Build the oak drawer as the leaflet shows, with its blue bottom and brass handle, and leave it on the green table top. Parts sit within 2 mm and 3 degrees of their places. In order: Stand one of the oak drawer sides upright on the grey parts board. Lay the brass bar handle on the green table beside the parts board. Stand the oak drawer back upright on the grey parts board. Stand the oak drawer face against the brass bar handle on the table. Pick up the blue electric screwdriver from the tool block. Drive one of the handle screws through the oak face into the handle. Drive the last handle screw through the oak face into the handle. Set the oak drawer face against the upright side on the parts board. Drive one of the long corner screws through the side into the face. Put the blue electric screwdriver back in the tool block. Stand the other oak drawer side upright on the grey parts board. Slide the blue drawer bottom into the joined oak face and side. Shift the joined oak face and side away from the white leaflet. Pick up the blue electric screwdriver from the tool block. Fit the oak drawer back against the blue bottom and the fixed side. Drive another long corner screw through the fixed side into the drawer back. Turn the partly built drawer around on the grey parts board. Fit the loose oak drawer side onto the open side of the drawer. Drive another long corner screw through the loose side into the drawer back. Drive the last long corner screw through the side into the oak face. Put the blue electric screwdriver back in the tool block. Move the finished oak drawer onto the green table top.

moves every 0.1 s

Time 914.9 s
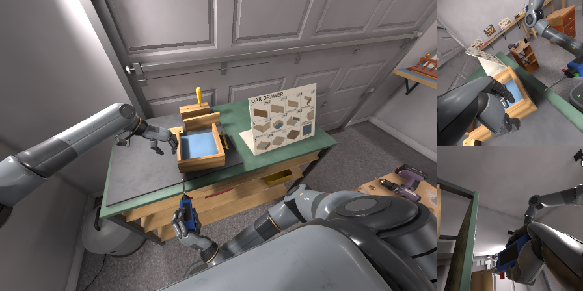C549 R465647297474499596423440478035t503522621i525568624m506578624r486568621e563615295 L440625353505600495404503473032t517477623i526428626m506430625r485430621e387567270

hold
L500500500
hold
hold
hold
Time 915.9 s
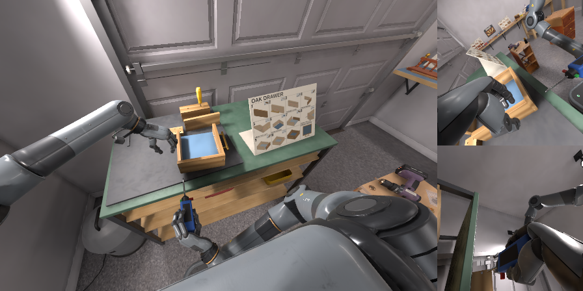C549 R466648296474499596423440479035t502522621i525568624m506578624r486568621e563615294 L439623353505600495404503474031t517477623i526429625m506430625r485430621e387567269

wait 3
Rt513545481r501494499
hold
hold
Rt513545482r501496499
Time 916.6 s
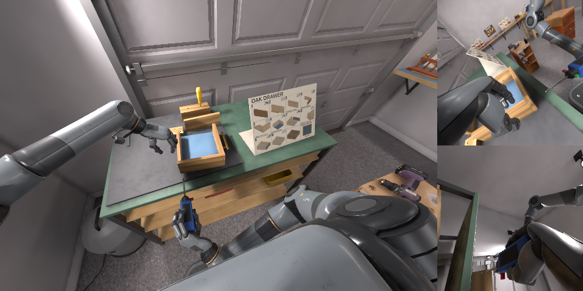C549 R466648296474499596423440479035t502522621i525568624m506578624r485568621e563615294 L439623353505600495404503474031t517477623i526429625m506430625r485430621e387567269

R500497501501500503500 Lt500503500i500497499m500496499r500496500
R500492504503500506500
R501485511506502511500 Li500497500m500497500
R503477519508503517500
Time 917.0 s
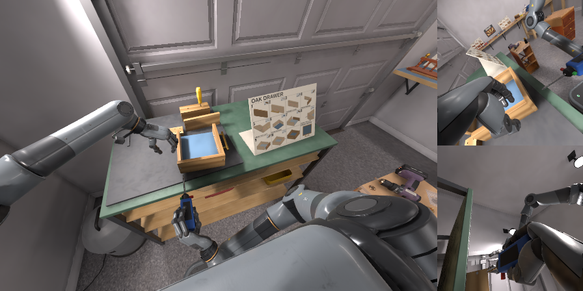C549 R466645298474495596427436477034t501522621i525567624m506578624r485569621e561615295 L439623353505600495404503474036t517479623i526427624m506426624r485426621e387567269

R505469527506505520500i498477491r501494498
R507463534503508522500e499498503
R511461539498510520500e507500497
R515461542492512518500e516501492
